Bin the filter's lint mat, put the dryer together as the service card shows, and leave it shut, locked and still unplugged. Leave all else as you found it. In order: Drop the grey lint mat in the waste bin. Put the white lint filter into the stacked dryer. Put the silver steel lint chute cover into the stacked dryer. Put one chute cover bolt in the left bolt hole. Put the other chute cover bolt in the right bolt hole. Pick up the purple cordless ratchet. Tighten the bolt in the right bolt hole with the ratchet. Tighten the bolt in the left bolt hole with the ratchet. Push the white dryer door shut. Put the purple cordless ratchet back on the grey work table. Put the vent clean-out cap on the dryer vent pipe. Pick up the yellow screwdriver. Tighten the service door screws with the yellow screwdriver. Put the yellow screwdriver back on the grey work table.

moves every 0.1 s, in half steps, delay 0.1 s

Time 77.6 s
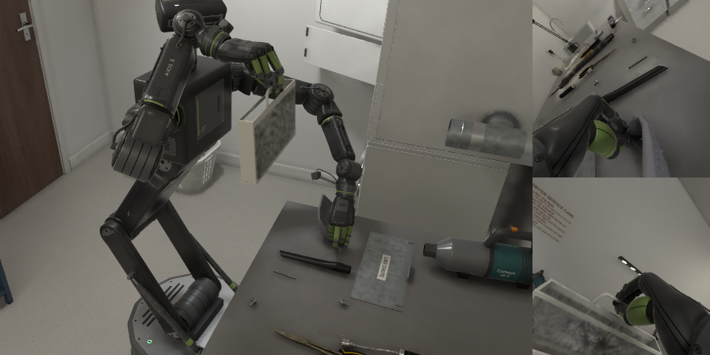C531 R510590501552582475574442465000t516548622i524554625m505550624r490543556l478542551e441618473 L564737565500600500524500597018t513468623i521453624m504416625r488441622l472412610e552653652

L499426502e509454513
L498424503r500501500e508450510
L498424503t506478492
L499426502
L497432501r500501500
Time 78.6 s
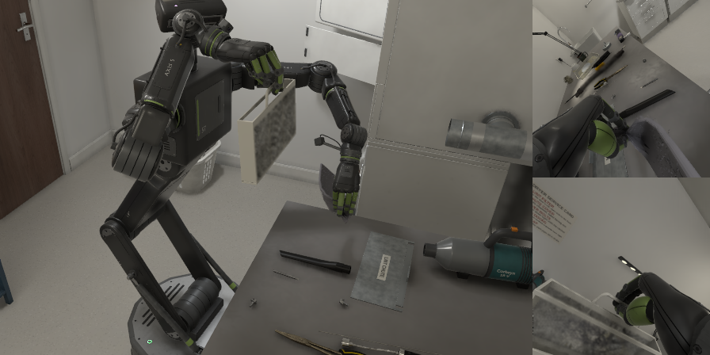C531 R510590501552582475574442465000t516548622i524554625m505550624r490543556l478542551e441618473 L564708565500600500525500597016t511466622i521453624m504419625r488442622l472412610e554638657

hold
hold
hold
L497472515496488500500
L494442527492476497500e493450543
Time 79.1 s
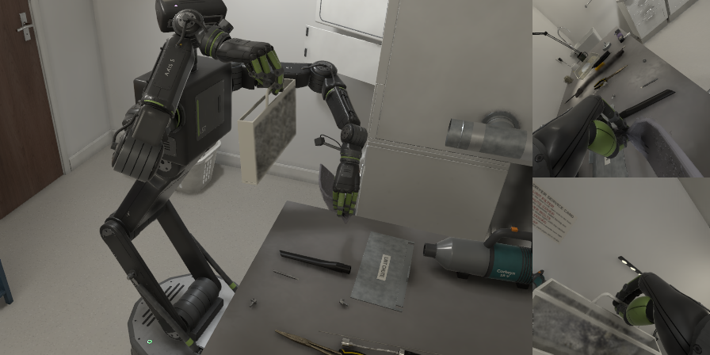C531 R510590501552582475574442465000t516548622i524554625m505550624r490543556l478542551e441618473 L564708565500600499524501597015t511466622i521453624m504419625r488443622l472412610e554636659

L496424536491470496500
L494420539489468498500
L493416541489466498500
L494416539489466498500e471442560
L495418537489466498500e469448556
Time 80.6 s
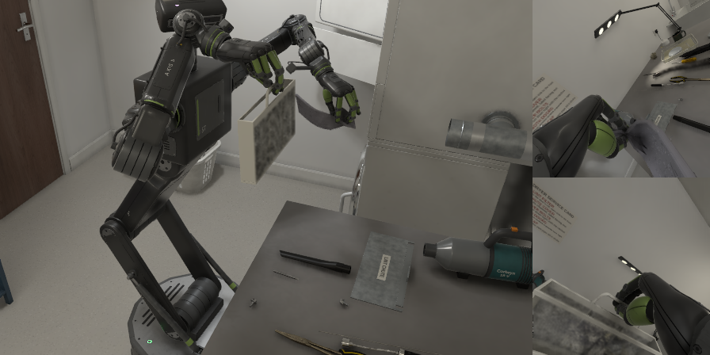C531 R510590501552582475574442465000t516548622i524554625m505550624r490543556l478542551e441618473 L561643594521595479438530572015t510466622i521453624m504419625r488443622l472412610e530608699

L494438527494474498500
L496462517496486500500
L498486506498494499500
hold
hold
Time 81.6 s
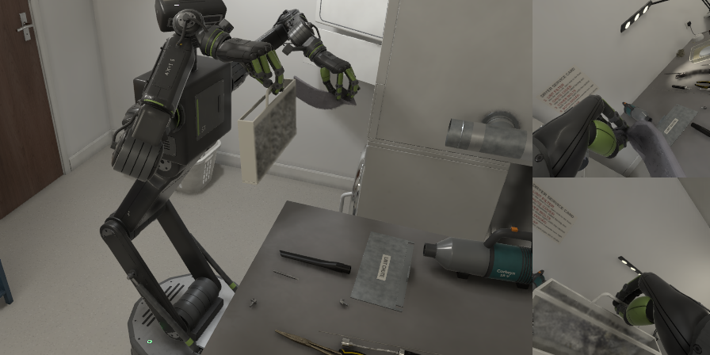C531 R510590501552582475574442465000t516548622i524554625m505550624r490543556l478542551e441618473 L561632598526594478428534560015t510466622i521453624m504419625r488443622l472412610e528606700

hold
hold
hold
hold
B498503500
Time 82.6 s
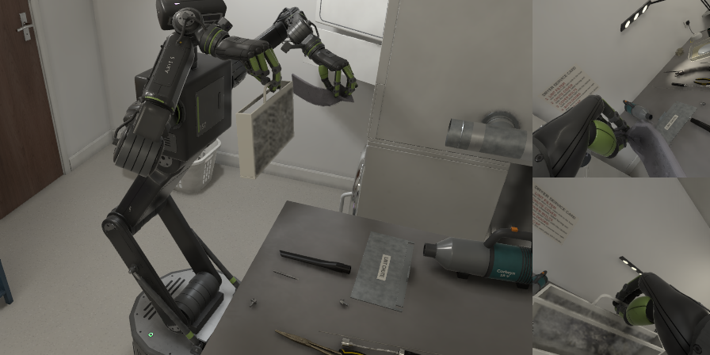C531 R508590514552582475574442465000t516548622i524554625m505550624r490543556l478542551e440617491 L560632611526594478428534561015t510466622i521453624m504419625r488443622l472412610e527607718

B476546495
B480538495
B486526497
B493512499
B498507498
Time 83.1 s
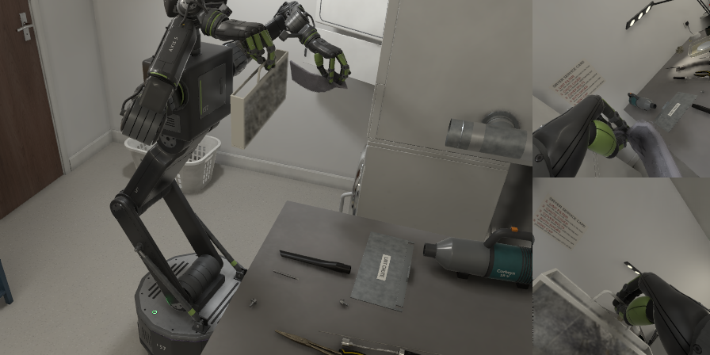C531 R505589538552581474573442464000t516548622i524554625m505550624r490543556l478542551e435618511 L559632634526594477429534562015t510466622i521453624m504419625r488443622l472412610e529605735

B499513495
B498526492
B496538490
B495548487
B494554485
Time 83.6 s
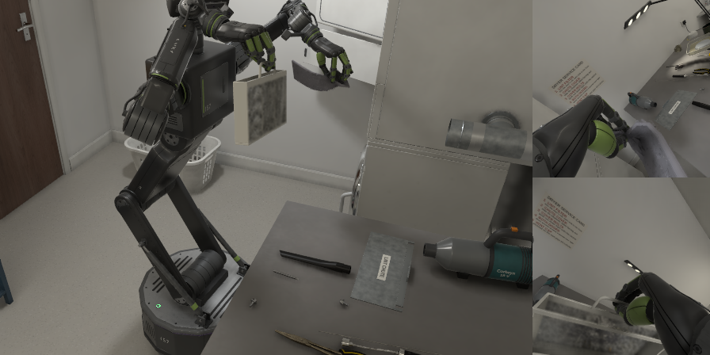C531 R507590546551582473572442461000t516548622i524554625m505550624r490543556l478542551e439617526 L563633640525594477431534564015t510466622i521453624m504419625r488443622l472412610e537607749

B494556484
B494555484
B494552484
B495546486
B496537489
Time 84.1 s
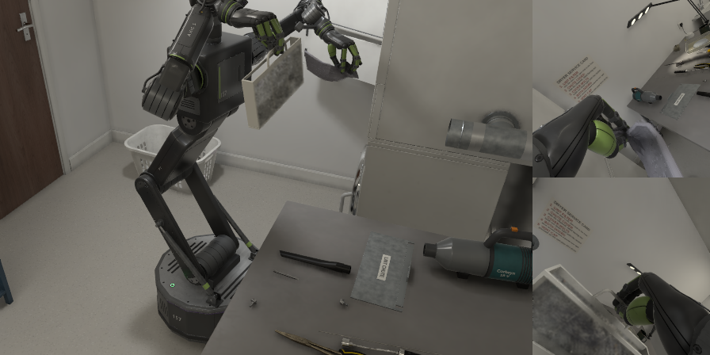C531 R512590571549582470570442457000t516548622i524554625m505550624r490543556l478542551e441618553 L574633662524594475435534568015t510466622i521453624m504419625r488443622l472412610e554606768

B497527492
B498516496
hold
hold
hold
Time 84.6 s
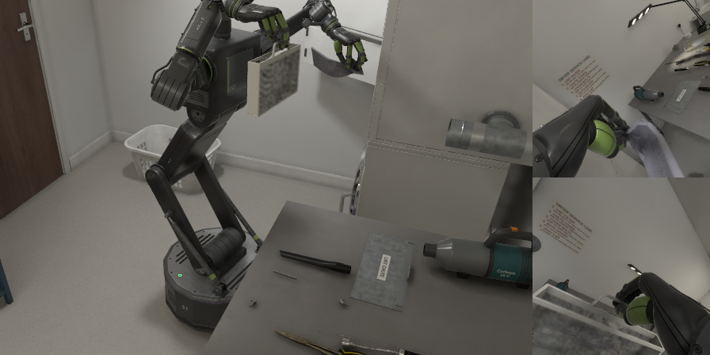C531 R515590579549581469569442456000t516548622i524554625m505550624r490543556l478542551e442618560 L578633669523594475436534569015t510466622i521453624m504419625r488443622l472412610e558605774

hold
hold
hold
hold
hold
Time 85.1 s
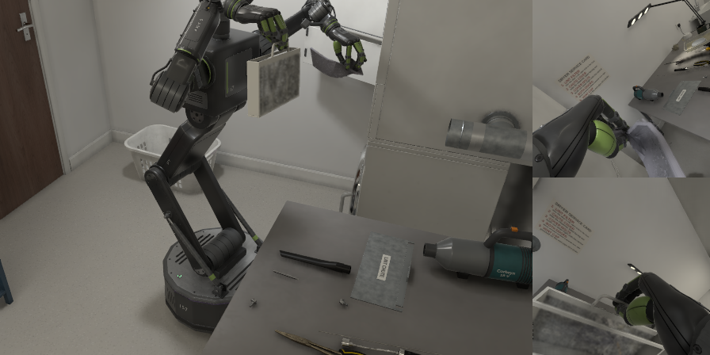C531 R514590579549582469569442456000t516548622i524554625m505550624r490543556l478542551e443618560 L578633669523594475436534569015t510466622i521453624m504419625r488443622l472412610e558606774

hold
hold
hold
hold
R498498503
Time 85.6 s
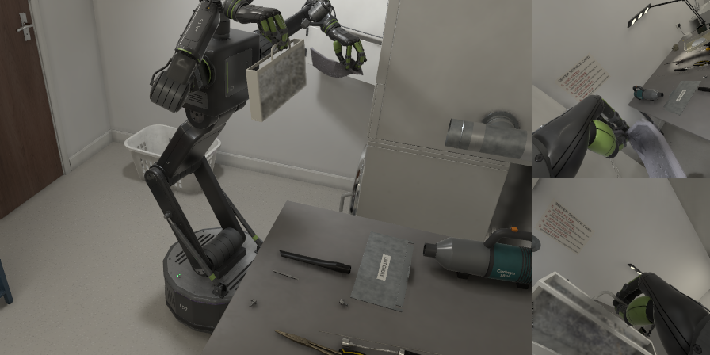C531 R514590579549582469569442456000t516548622i524554625m505550624r490543556l478542551e443618560 L577632669523594475436534569015t510466622i521453624m504419625r488443622l472412610e558606774

R498504503e500506500 L499504502e500506500
R497512501e500514500 L497512501e500514500
R497518501e502522501 L496520502e500522500
R496524502e502528501 L498526503e500528500
R498532503e502534501 L499532502e500536500
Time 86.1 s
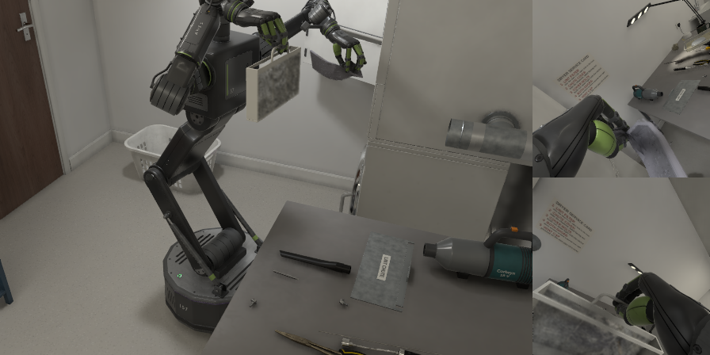C531 R514593579549582469569442456000t516548622i524554625m505550624r490543556l478542551e443622560 L577636669523594475436534569015t510466622i521453624m504419625r488443622l472412610e558610774

R499538502e500542500 L499540502e501542498
R497544501e498546499 L499546502e503546499
R497548501e496546500 L499548502e502544501
R499546502e496544500 L497546501e500542500
R499540502e500542500 L497540501e500542500
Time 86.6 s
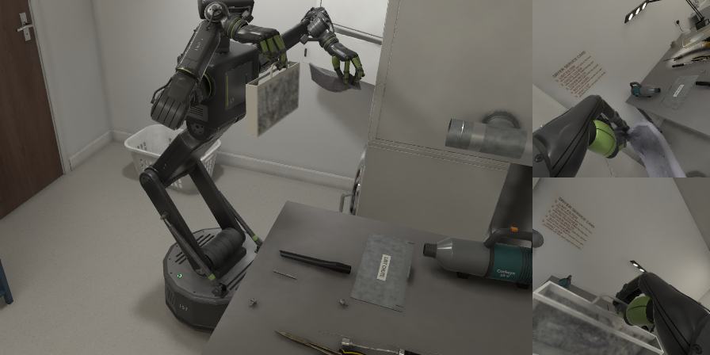C531 R514606579549582469569442456000t516548622i524554625m505550624r490543556l478542551e442634560 L578649669523594475436534569015t510466622i521453624m504419625r488443622l472412610e558622774

R498538503e502542501 L496540502e500542500
R498540503e500542500 L498540503e500542500
R496538502e500540500 L499536502e500540500
R497536501e500540500 L499538502e500540500
R499536502e502538501 L499538502e500540500
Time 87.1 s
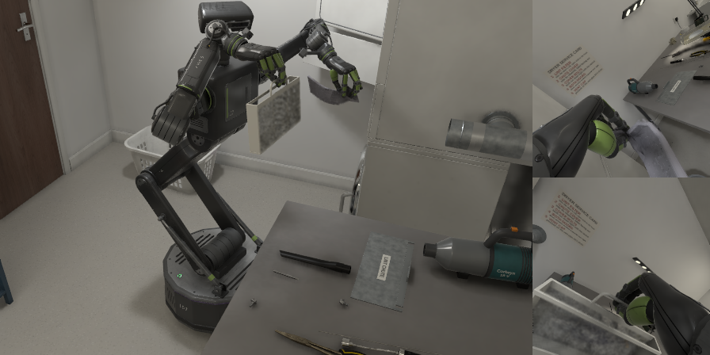C531 R514617579549581469569442456000t516548622i524554625m505550624r490543556l478542551e442646560 L577660669523594475436534569015t510466622i521453624m504419625r488443622l472412610e558634774

R499536502e502538501 L499536502e500540500
R499538502e500540500 L499538502e500540500
R499538502e500540500 L499540502e500540500
R499536502e500540500 L499538502e500540500
R497536501e502540501 L498536499e500540500
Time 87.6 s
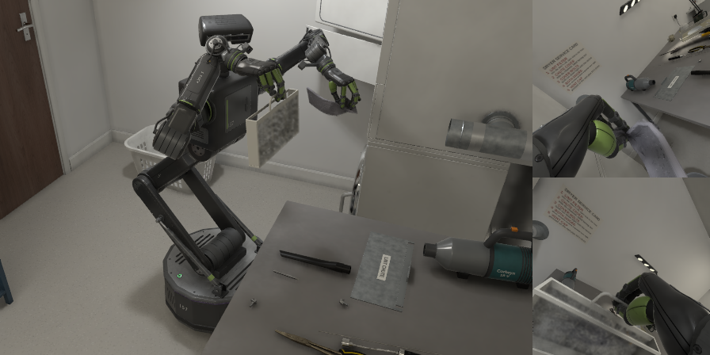C531 R514628579549581469569442456000t516548622i524554625m505550624r490543556l478542551e442656560 L577671669523594475436534569015t510466622i521453624m504419625r488443622l472412610e558645774

R497540501e500542500 L500540500e500542500
R499540502e500542500 L499540502e500542500
R499540502e500542500 L499540502e500542500
R499538502e502540501 L499540502e500542500
R499540502e500542500 L500540500e500542500
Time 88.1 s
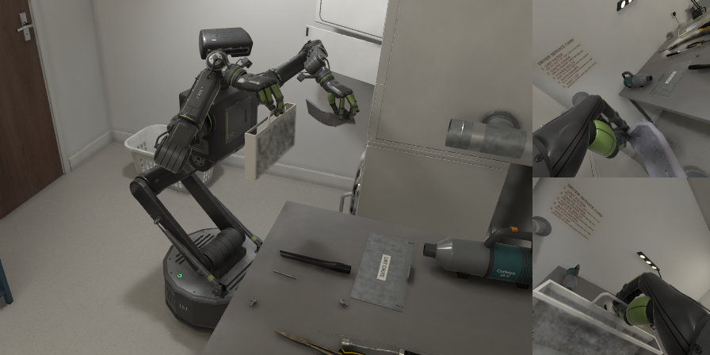C531 R514640579549581469569442456000t516548622i524554625m505550624r490543556l478542551e442668560 L577682669523594475436534569015t510466622i521453624m504419625r488443622l472412610e558656774

R500542500e500542500 L500542500e500542500
R500538500e500540500 L499540502e500542500
R499536502e502540501 L499538502e500540500
R499538502e502540501 L499538502e500540500
R500540500e500542500 L500540500e500540500
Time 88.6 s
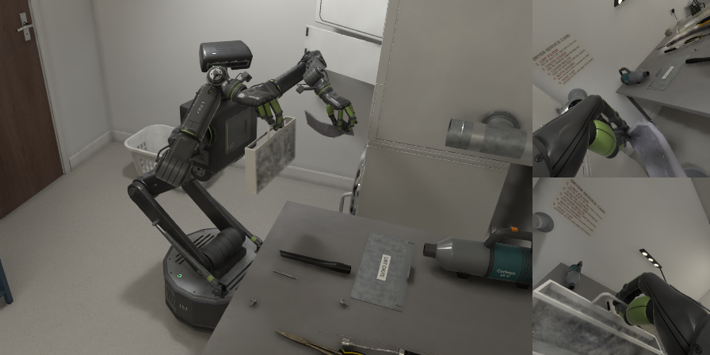C531 R514651579549581469569442456000t516548622i524554625m505550624r490543556l478542551e442679560 L577694669523594475436534569015t510466622i521453624m504419625r488443622l472412610e558667774

R500538500e500540500 L500538500e500540500
R499538502e500540500 L498540499e500540500
R499538502e500540500 L500540500e500542500
R500540500e500542500 L499540502e500544500
R500540500e500544500 L499540502e500544500
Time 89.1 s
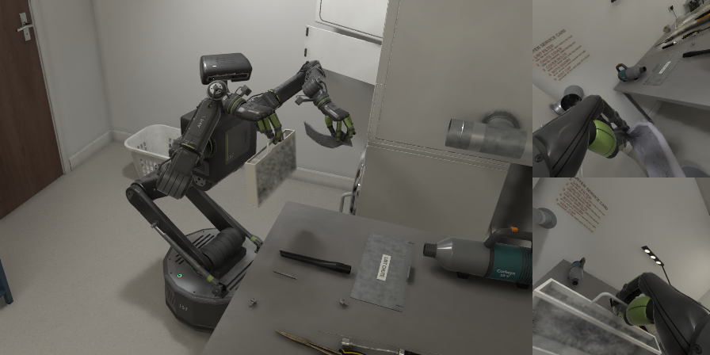C531 R514662579549581469569442456000t516548622i524554625m505550624r490543556l478542551e442691560 L577705669523594475436534569015t510466622i521453624m504419625r488443622l472412610e558679774

R500542500e500544500 L500542500e500544500
R499538502e503542499 L500540500e500542500
R499532502e504536500 L500532500e498538499
R500524500e506530502 L500524500e498532499
R500516500e502522501 L500518500e500522500
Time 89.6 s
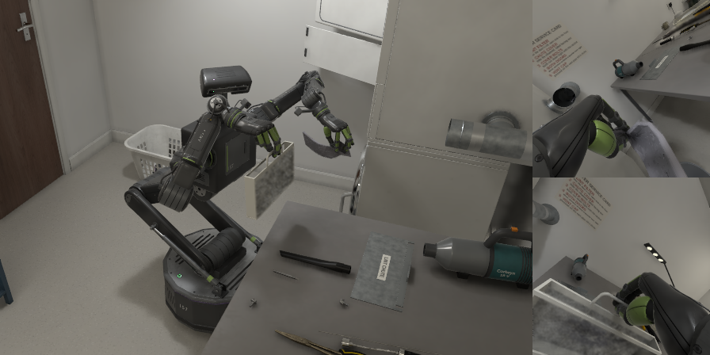C531 R514673579549581469569442456000t516548622i524554625m505550624r490543556l478542551e443701560 L577715669523594475436534569015t510466622i521453624m504419625r488443622l472412610e558689774

R499508502e500512500 L500510500e500512500
R499504502
hold
hold
hold
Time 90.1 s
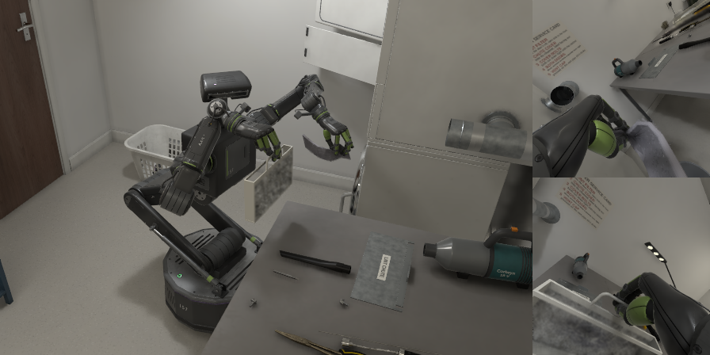C531 R514674579549581469569442456000t516548622i524554625m505550624r490543556l478542551e443702560 L577717669523594475436534569015t510466622i521453624m504419625r488443622l472412610e558691774

hold
hold
L509534497498504492500
L520568491498508484500
L532586483497512479500
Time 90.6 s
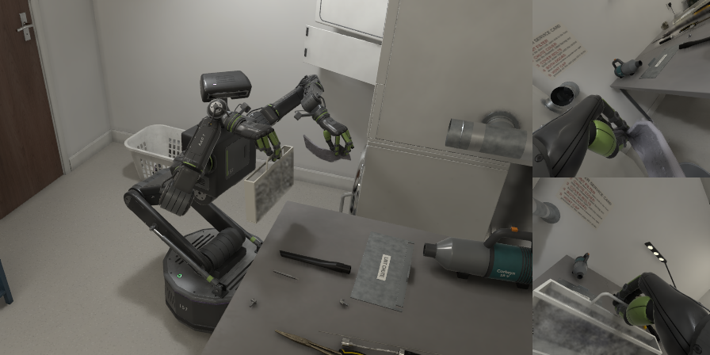C531 R514674579549581469569442456000t516548622i524554625m505550624r490543556l478542551e443703560 L579722668527593474439537570015t510466622i521453624m504419625r488443622l472412610e560695775

L543590478496512476500
L541596481498512477500e520544491
L531602485498512477500e519548493
L517606492496512476500e517560496
L504610498496512476500e514566497
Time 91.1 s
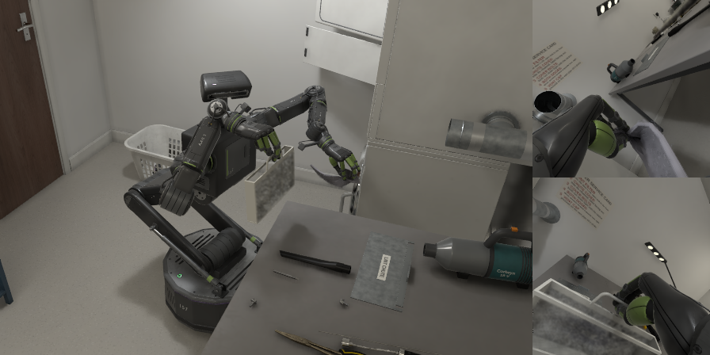C531 R514675579549581469569442456000t516548622i524554625m505550624r490543556l478542551e443702560 L589748663542585468456549575015t510466622i521453624m504419625r488443622l472412610e565708773

L493608503497514475500e509566497
L490608505496514473500e508568495
Re503502499 L500606500496514473500e509566487
R500498500 L512606493497514472500e512566474
L518606490497514472500e514562464
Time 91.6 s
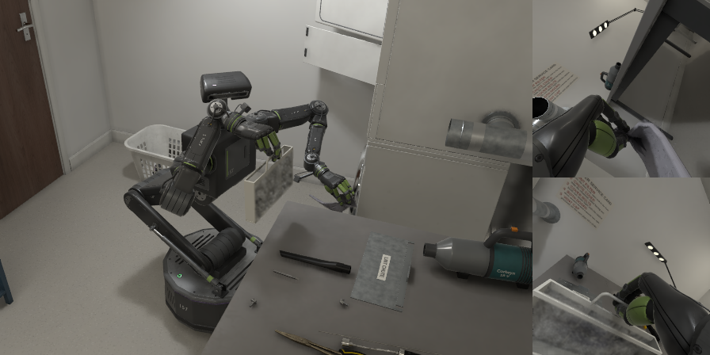C531 R514674579549581469569442456000t516548622i524554625m505550624r490543556l478542551e443703560 L589777663556572460478559577015t510466622i521453624m504419625r488443622l472412610e568726769

L518608490497514475500
L518606490496514476500
L517604492496514476500e507564452
L513602491497512479500e506560447
L510596492499508483500e500562445
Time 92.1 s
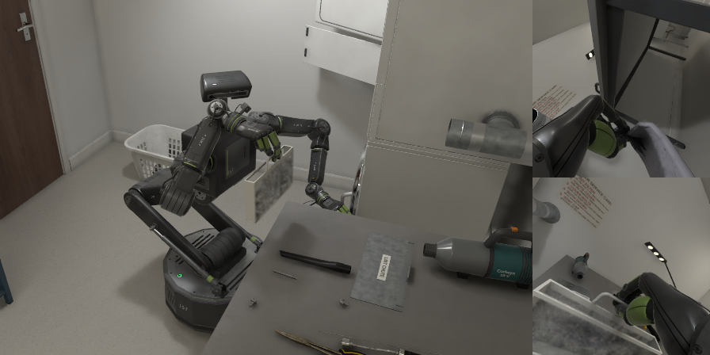C531 R514675579549581469569442456000t516548622i524554625m505550624r490543556l478542551e443703560 L594806660566557450503564577015t510466622i521453624m504419625r488443622l472412610e570743757

L508592495499506487500e494558451
L507588497499504490500e489558450
L504584498e485556453
L503580499499502497500e482556455
L502580501e476556456
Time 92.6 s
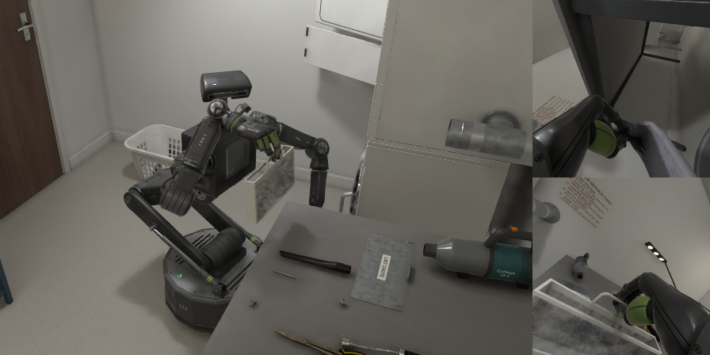C531 R514675579549582469569442456000t516548622i524554625m505550624r490543556l478542551e443703560 L596830659568550447512564576015t510466622i521453624m504419625r488443622l472412610e567759744

L502578501
L500572500
L500566500
L499540502
hold
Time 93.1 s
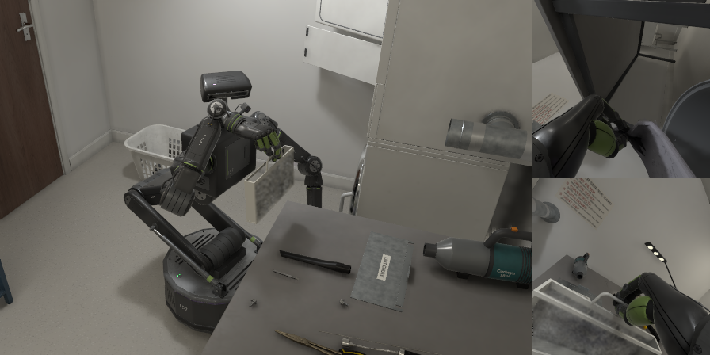C531 R514675579549582469569442456000t516548622i524554625m505550624r490543556l478542551e443703560 L596850659568550446513565575015t510466622i521453624m504419625r488443622l472412610e558773733

L502498501
hold
hold
hold
hold
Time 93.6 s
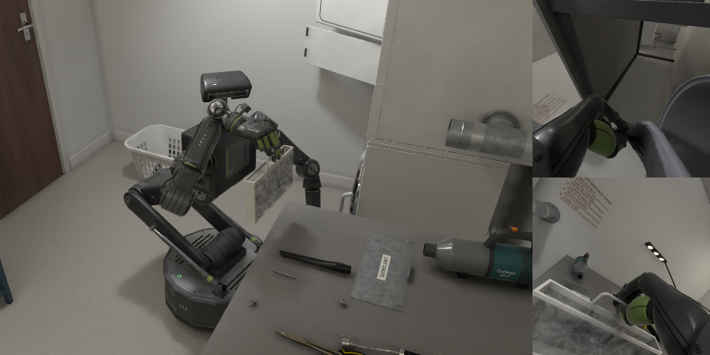C531 R514675579549581469569442456000t516548622i524554625m505550624r490543556l478542551e443703560 L596850659568550446512564576015t510465622i521453624m504419625r488443622l472412610e558773733

hold
hold
hold
Lt507482494i498509496
Lt506498501i500490503m500495501r500504498l500501500
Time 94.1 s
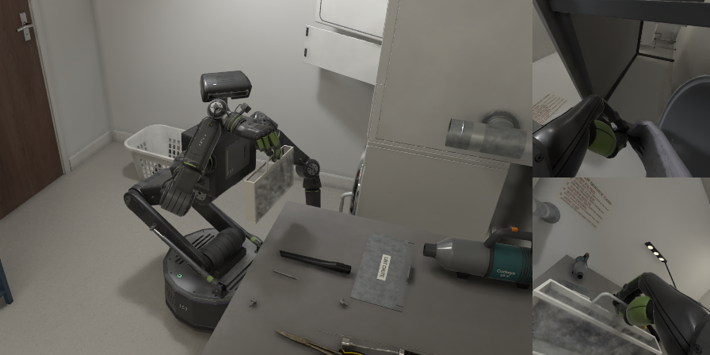C531 R514675579549581469569442456000t516548622i524554625m505550624r490543556l478542551e443703560 L596850659568550446512564576015t510466622i521453624m504419625r488443622l472412610e558773733

Lt505523505i502465505m501486501r501516480l504524500
Lt503542502i503453501m502480500r502519461l507546484
Lt501541500i502455497m502481500r501512455l506545461
Lt501526497i501472495m501487499r500501466l503525453
Rt501515492 Lt500513497i501486496r501498482l500504465
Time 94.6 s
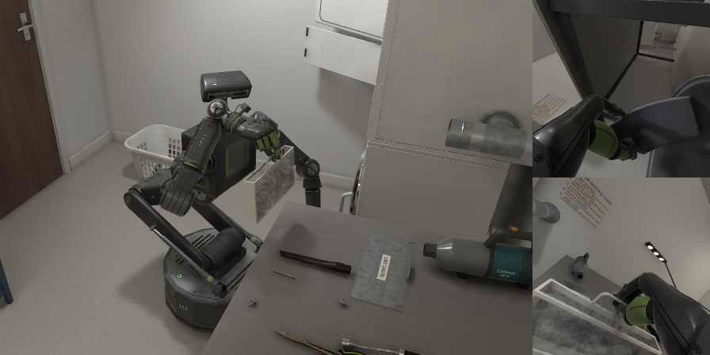C531 R514675579549581469569442456000t516548622i524554625m505550624r490543556l478542551e443703560 L596850659568550446512564576089t515504625i523404627m506397626r490462579l479461585e558773733

Lr500500495l500499485
Ri498492496m499494496 Lt500503499r501500498l500499496
Li500497499r500500498l501500498
Lr500499498
Rm501494497
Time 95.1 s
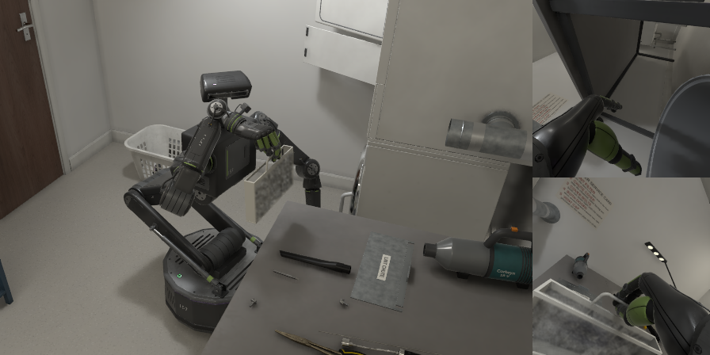C531 R514675579549581469569442456000t515549621i524554624m504550623r490543556l478542551e443703560 L596850659568550446512564576096t515512623i524396625m506393625r490461567l479461560e558773733

Rt502515494i497491497m502494497 Lr500499499
hold
L500486500
L500454500
Ri497489495m499493496 L502420501
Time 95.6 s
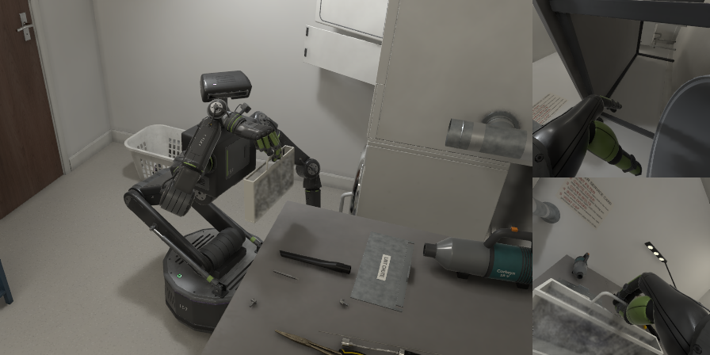C531 R514675579549582469569442456000t517550622i524555625m506550623r490543556l478542551e443703560 L596848659568550446512564576096t515512623i524395625m506393625r490460566l479461559e561770736

L501400503e544424554
L499390502502500501500e538420555
L496388502501498503500e529422559
L493388503500496507500e519426560
L491388503500494512500e509430560
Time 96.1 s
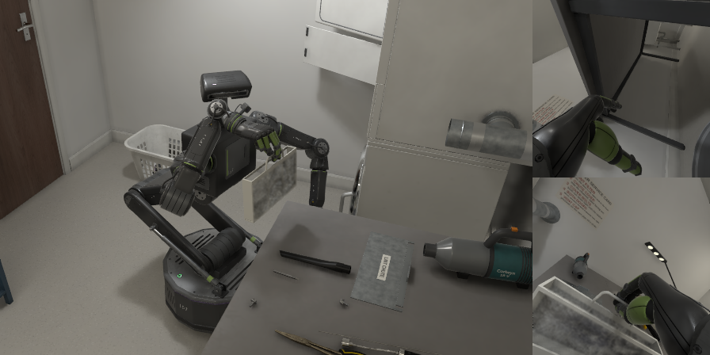C531 R514675579549581469569442456000t516549622i523555625m506549623r490543556l478542551e443703560 L596821659568552448510564577096t515512623i524395625m506393625r490460566l479461559e570749752

L487386506500494514500e502432560
L483388508503492518500e496434557
L480388509503490521500e491436554
L480388509502488523500e489440547
L480388509502488523500e488438540
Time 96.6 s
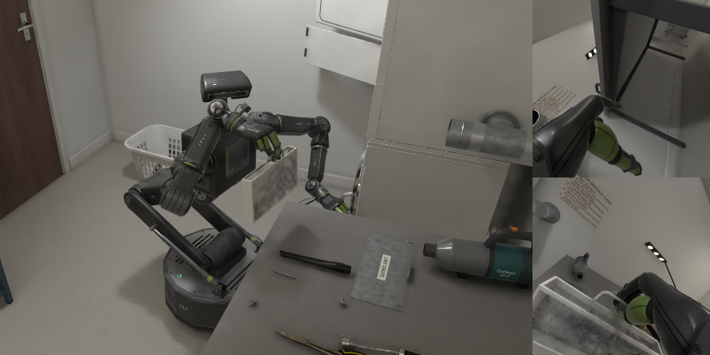C531 R514675579549581469569442456000t516549622i523555625m506549623r490543556l478542551e443703560 L592791662563564455493562578096t515512623i524395625m506393625r490460566l479461559e568731767

L479388510504488524500e486438536
L487388509504488524500e487438527
Re496498500 L502392501503486525500e490436515
L512392496503486525500e494436506
L509390497504488524500e492434502
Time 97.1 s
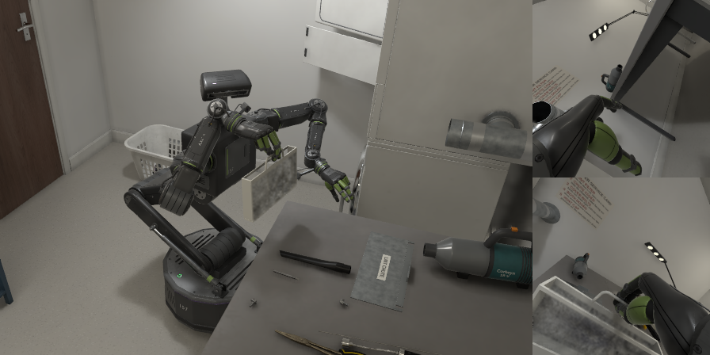C531 R514675579549581469569442456000t516549622i523555625m506549623r490543556l478542551e442703560 L589761663552578464470556577096t515512623i524395625m506393625r490460566l479461559e565714773

L500386500504488524500e489432502
L487388506503488521500e486436500
L472394513503488521500e481442507
L461400520502490523500e476448511
L454402523504488524500
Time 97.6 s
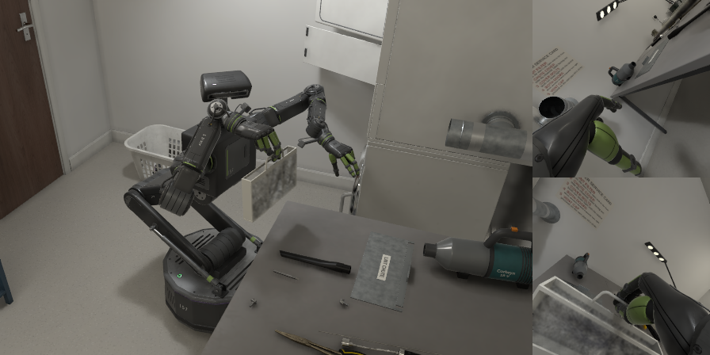C531 R514675579549581469569442456000t516549622i523555625m506549623r490543556l478542551e443702560 L585732665538588471452546575096t515512623i524395625m506393625r490460566l479461559e561698775

L457404522504488524500
L464406519505488522500
L474410514505490522500
L483428508503492518500
L493462503
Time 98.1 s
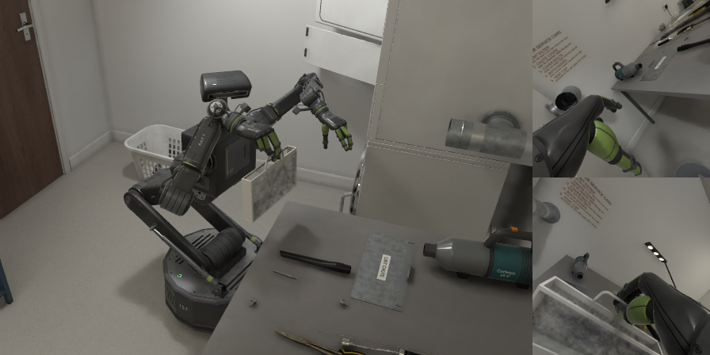C531 R514675579549581469569442456000t516549622i523555625m506549623r490543556l478542551e443702560 L575707670523595477437532571096t515512623i524395625m506393625r490460566l479461559e557687773

hold
hold
L500500500
hold
hold
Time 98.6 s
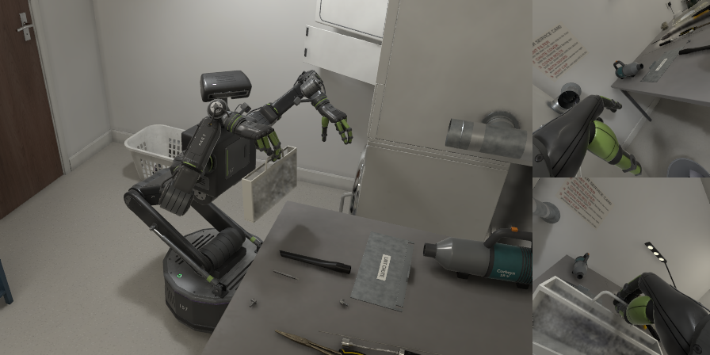C531 R514675579549581469569442456000t516549622i523555625m506549623r490543556l478542551e443702560 L575705671521595477435531570096t515512623i524395625m506393625r490460566l479461559e556686773

L503500499
hold
hold
hold
hold
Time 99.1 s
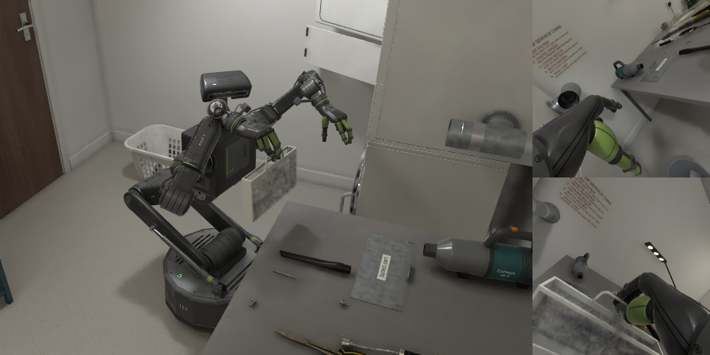C531 R514675579549581469569442456000t516549622i523555625m506549623r490543556l478542551e443702560 L575705670521595477435531570096t515512623i524395625m506393625r490460566l479461559e557686773

hold
hold
hold
hold
hold
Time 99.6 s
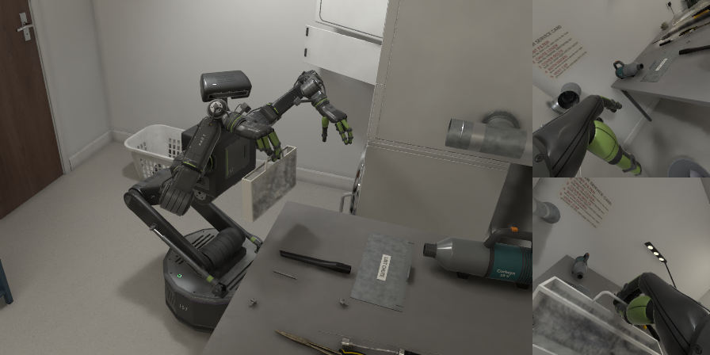C531 R514675579549581469569442456000t516549622i523555625m506549623r490543556l478542551e443702560 L575705670521595477435531570096t515512623i524395625m506393625r490460566l479461559e557686773

hold
hold
hold
hold
hold
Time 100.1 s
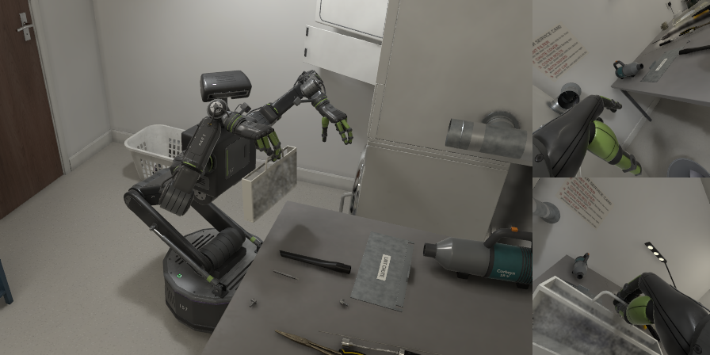C531 R514675579549581469569442456000t516549622i523555625m506549623r490543556l478542551e443702560 L575705670521595477435531570096t515512623i524395625m506393625r490460566l479461559e557686773

hold
hold
hold
hold
hold
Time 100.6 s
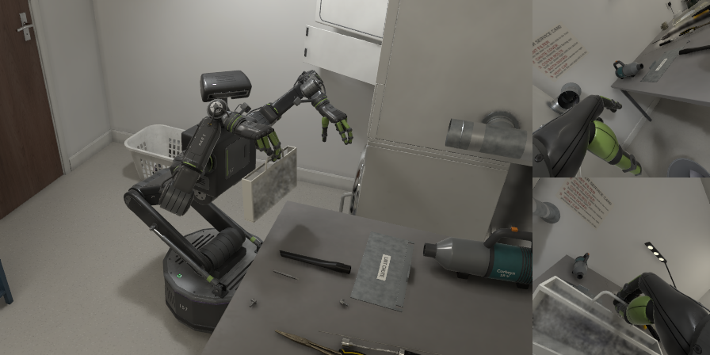C531 R514675579549581469569442456000t516549622i523555625m506549623r490543556l478542551e443702560 L575705670521595477435531570096t515512623i524395625m506393625r490460566l479461559e557686773

hold
hold
hold
hold
hold
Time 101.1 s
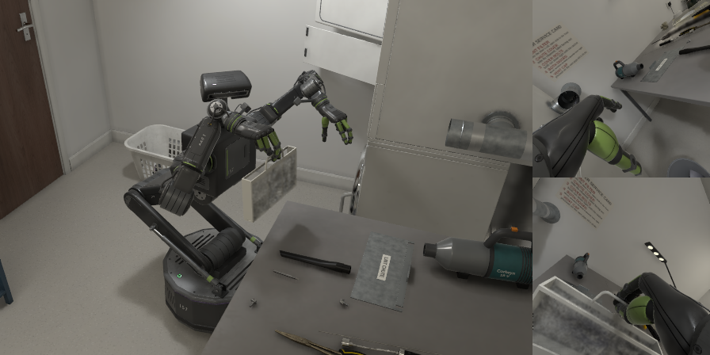C531 R514675579549581469569442456000t516549622i523555625m506549623r490543556l478542551e443702560 L575705670521595477435531570096t515512623i524395625m506393625r490460566l479461559e557686773

hold
hold
hold
hold
hold
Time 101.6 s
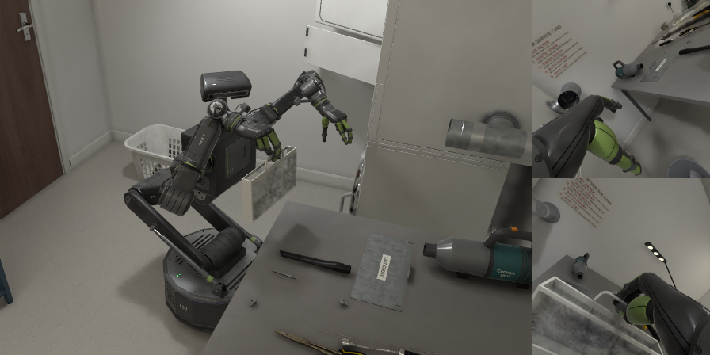C531 R514675579549581469569442456000t516549622i523555625m506549623r490543556l478542551e443702560 L575705670521595477435531570096t515512623i524395625m506393625r490460566l479461559e557686773

hold
hold
hold
hold
hold
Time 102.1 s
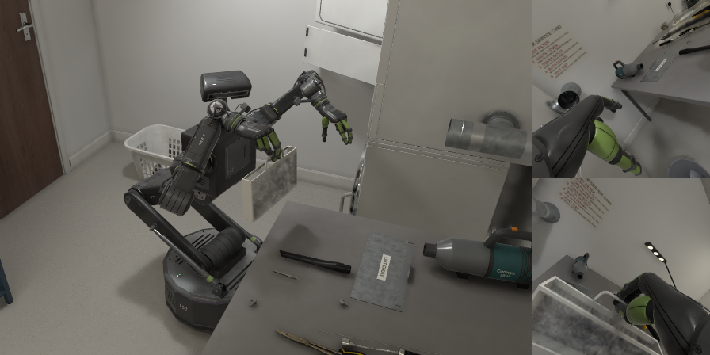C531 R514675579549581469569442456000t516549622i523555625m506549623r490543556l478542551e443702560 L575705670521595477435531570096t515512623i524395625m506393625r490460566l479461559e557686773

hold
hold
hold
hold
hold
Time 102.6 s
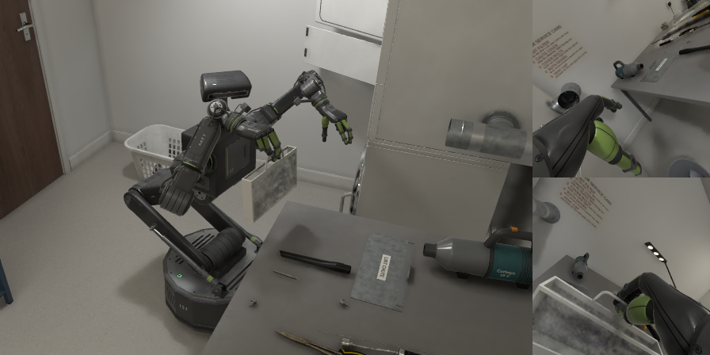C531 R514675579549581469569442456000t516549622i523555625m506549623r490543556l478542551e443702560 L575705670521595477435531570096t515512623i524395625m506393625r490460566l479461559e557686773

hold
hold
hold
hold
hold
